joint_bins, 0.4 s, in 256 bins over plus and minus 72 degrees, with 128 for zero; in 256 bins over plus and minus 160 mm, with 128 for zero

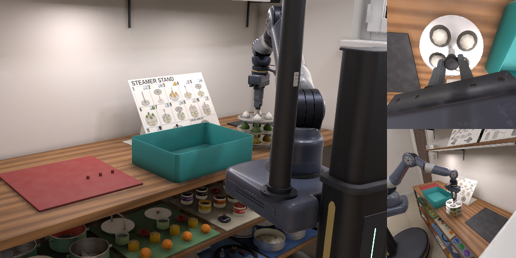R joints 26 57 47 0 76 120, 604 -270 179, 0 0 -100, -56 83 0, 28. Torso joints 533. Base. Camera -854 835 543, 85 -47 -26, -48 -88 3

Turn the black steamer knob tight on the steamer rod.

128 128 128 128 128 132 0 128 128 128 128
